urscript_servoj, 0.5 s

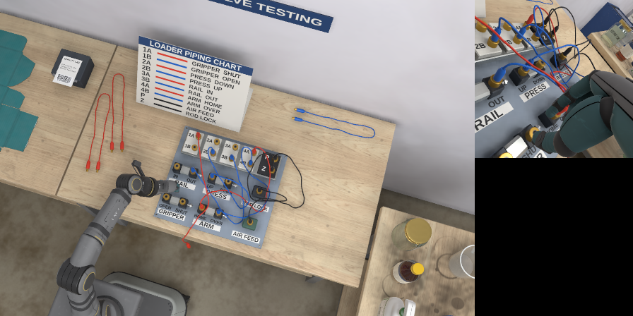R joints -23 18 -30 90 -28 58 83, 535 -96 146, 9 3 -100, 30 -95 0, 12, tips 13 22 104, 13 56 105, 5 37 62. Torso joints 495. Base. Camera 178 -419 1957, 28 7 -96, 30 -95 2
servoj([-0.4101, 0.3211, -0.5155, 1.5774, -0.4864, 1.0047, 1.4453])
rq_move(217)
set_thumb([0.013, 0.022, 0.104])
set_index([0.013, 0.056, 0.105])
set_middle([0.005, 0.037, 0.062])
set_torso([0.495])
set_base([0.000, 0.000, 0.0000])

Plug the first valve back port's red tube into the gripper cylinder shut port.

servoj([-0.3617, 0.2999, -0.6531, 1.7081, -0.4968, 1.2218, 1.7520])
set_thumb([0.012, 0.022, 0.104])
